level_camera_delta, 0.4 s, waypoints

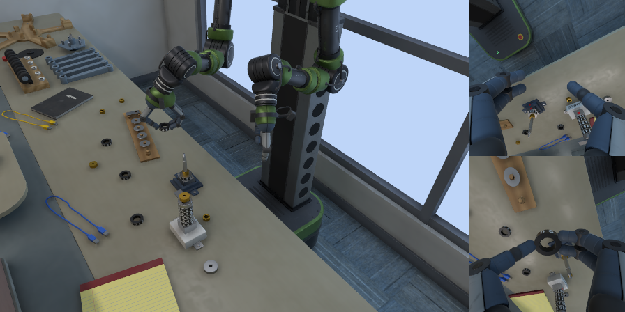R -221 698 1003, -1 100 1, 97 0 23, 30, tips 0 -24 129, 12 23 130, -12 23 130. L 93 676 866, 0 100 0, 4 0 -100, 63, tips 0 40 139, 12 -40 141, -12 -40 141. Base. Camera 848, 1 63 78, 100 -1 0

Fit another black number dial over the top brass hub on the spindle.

R585507374499453499485t500505499i500496498m500496499 L500500500500500500501t500500500i500500500m500500500 B500500500
